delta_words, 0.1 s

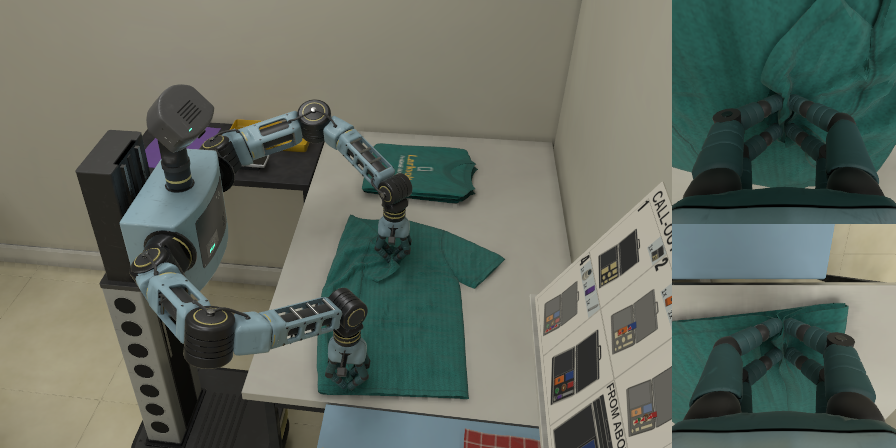R -5 1246 1042, 0 100 0, -99 0 15, 0, tips 19 -9 129, 19 6 128, -19 8 128, -19 -9 128. L 126 1247 1473, 0 100 0, -99 0 15, 0, tips 19 9 128, 19 -7 128, -19 -8 129, -19 8 129. Base. Camera 1270, -2 61 79, 100 3 0

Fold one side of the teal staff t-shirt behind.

R left 2 up 10 away 1 tipaway 0 open 1t500521488i500470479m500469478r500531479 L left 6 up 19 away 2 tipleft 1 close 1t500480489i500530479m500531479r500468478
